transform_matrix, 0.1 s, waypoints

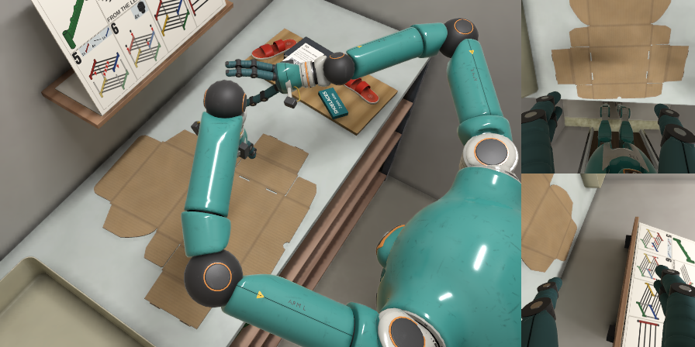R 644 -125 308, 80 56 -22, 8 27 96, 126, tips 0 -75 146, 12 74 147, -12 74 147. L 510 95 302, 0 0 -100, 0 -100 0, 126, tips 0 75 145, 12 -74 147, -12 -74 147. Base. Camera 121 565 1195, 32 -47 -82, -83 -56 0
right matrix: -0.601 0.082 0.795 0.644 0.782 0.266 0.563 -0.125 -0.165 0.961 -0.224 0.308; gripper: 0.126; thumb: 0.000 -0.075 0.146; index: 0.012 0.074 0.147; middle: -0.012 0.074 0.147
left matrix: 1.000 0.002 -0.002 0.510 0.002 -1.000 -0.004 0.095 -0.002 0.004 -1.000 0.302; gripper: 0.126; thumb: 0.000 0.075 0.145; index: 0.012 -0.074 0.147; middle: -0.012 -0.074 0.147
base: 0.000 0.000 0.000

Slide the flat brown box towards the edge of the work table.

right matrix: -0.818 -0.171 0.549 0.613 0.487 0.301 0.820 -0.067 -0.306 0.938 -0.163 0.287
left matrix: 1.000 0.002 0.000 0.510 0.002 -1.000 -0.001 0.094 0.000 0.001 -1.000 0.303
